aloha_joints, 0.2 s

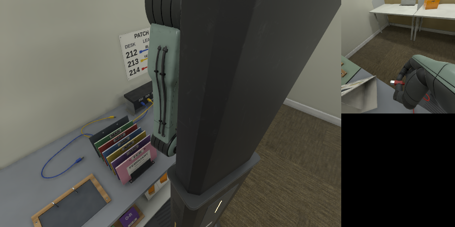R joints 71 -13 135 -15 -92 95, 189 -395 1023, 53 -37 -77, -83 -43 -37, 0, tips 19 41 128, 25 66 132, 8 55 75, -14 52 66. Torso joints 773. Base. Camera -260 237 1552, 63 -39 -67, -53 -85 0
[1.233, -0.218, 2.359, -0.255, -1.602, 1.654, 0.00, 0.019, 0.041, 0.128, 0.025, 0.066, 0.132, 0.008, 0.055, 0.075, -0.014, 0.052, 0.066, 0.773, 0.000, 0.000, 0.000]

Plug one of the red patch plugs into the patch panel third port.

[1.232, -0.213, 2.367, -0.255, -1.615, 1.651, 0.00, 0.022, 0.052, 0.123, 0.027, 0.053, 0.124, 0.008, 0.055, 0.075, -0.014, 0.052, 0.067, 0.758, 0.000, 0.000, 0.000]
